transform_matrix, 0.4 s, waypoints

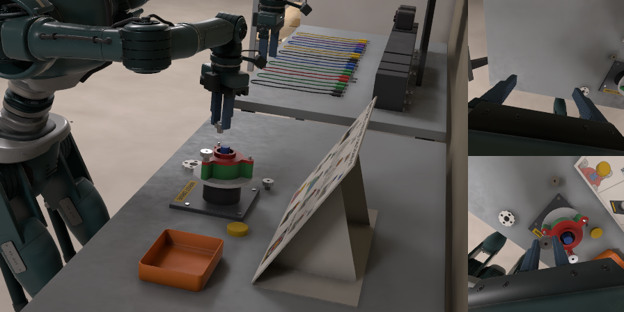R 422 11 990, -1 0 -100, 83 -55 -1, 25. L 440 352 1062, 0 0 -100, 0 -100 0, 110. Base. Camera 841 -1533 1540, -22 90 -37, 96 27 8
right matrix: 0.554 0.832 -0.009 0.422 0.832 -0.554 -0.003 0.011 -0.008 -0.006 -1.000 0.990; gripper: 0.025
left matrix: 1.000 0.002 0.001 0.440 0.002 -1.000 0.000 0.352 0.001 0.000 -1.000 1.062; gripper: 0.110
base: 0.000 0.000 0.000

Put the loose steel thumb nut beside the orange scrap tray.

right matrix: 0.873 0.487 -0.008 0.443 0.487 -0.873 0.001 -0.045 -0.006 -0.005 -1.000 1.006; gripper: 0.014
